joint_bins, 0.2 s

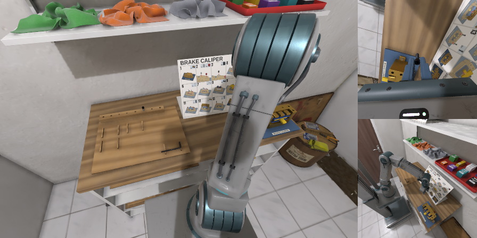R joints 22 16 -25 101 8 65 -161, 405 -314 169, 0 0 -100, 93 38 1, 12. Torso joints 462. Base. Head -15 49. Camera -1 130 611, 64 -17 -75, -26 -96 0

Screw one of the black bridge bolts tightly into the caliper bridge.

145 140 124 113 134 132 119 0 128 128 128 128 128 128
